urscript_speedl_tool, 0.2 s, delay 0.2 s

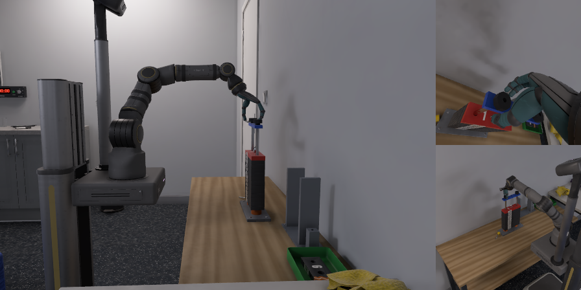R 141 61 1361, 0 100 0, 94 0 -34, 49, tips 13 8 104, 20 70 105, 5 70 105. Base. Camera 438, 0 13 99, 100 0 0

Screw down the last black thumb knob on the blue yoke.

speedl(in_tool([0.000, 0.000, 0.000, 0.00, 0.00, 0.00]), a=5)
rq_move(157)
set_thumb([0.002, 0.044, 0.000])
set_index([0.000, -0.046, 0.000])
set_middle([0.000, -0.047, 0.000])
set_base([0.000, 0.000, 0.00])
